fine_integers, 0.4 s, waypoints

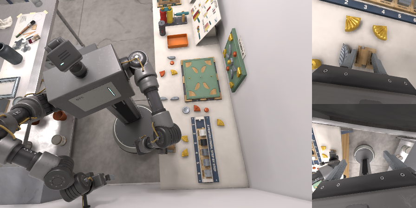R 512 -119 411, 0 0 -100, 0 -100 0, 110. L 443 248 27, 21 50 -84, 92 -39 0, 46. Base. Camera 606 219 1247, -37 4 -93, 39 91 -11
51247,-11894,41065,-31409,71,-18,11000,44331,24779,2691,-22912,-15147,-6783,4633,0,0,0

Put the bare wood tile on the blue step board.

51231,-11891,41074,-31406,74,-20,11000,44343,24766,3436,-22896,-15110,-6741,2987,-1,4,-4
